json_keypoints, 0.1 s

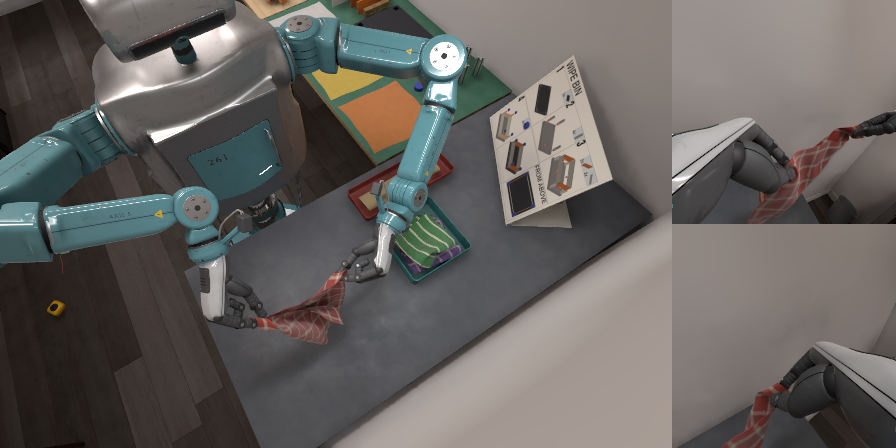R 516 -117 1134, 50 37 -78, 60 -80 0, 0, tips 15 40 124, 16 53 125, 6 45 63. L 500 64 1049, -18 -93 -31, -98 19 0, 0, tips 14 -43 122, 17 -53 124, 6 -45 63. Base. Camera 719 -42 1781, -40 19 -90, 52 86 -5
{"right": {"points": [456.5, -161.4, 1227.9, 510.1, -108.7, 1133.8, 522.0, -124.8, 1133.8], "thumb": [14.9, 39.5, 124.1], "index": [16.4, 53.1, 125.3], "middle": [6.2, 45.2, 63.0]}, "left": {"points": [522.4, 175.9, 1085.7, 490.5, 65.9, 1048.7, 510.1, 62.0, 1048.6], "thumb": [13.9, -43.1, 122.5], "index": [16.8, -52.7, 124.4], "middle": [6.3, -44.7, 62.9]}, "base": [0.0, 0.0, 0.000]}

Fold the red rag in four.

{"right": {"points": [455.1, -168.9, 1218.1, 507.6, -113.5, 1125.0, 520.1, -129.1, 1124.9], "thumb": [18.3, 64.4, 113.2], "index": [21.3, 28.8, 113.5], "middle": [6.1, 45.2, 62.9]}, "left": {"points": [522.9, 175.5, 1115.4, 491.6, 70.9, 1064.4, 511.2, 67.0, 1064.4], "thumb": [18.2, -63.1, 113.2], "index": [20.7, -32.1, 114.0], "middle": [6.3, -44.0, 63.5]}, "base": [-0.1, 0.0, 0.000]}
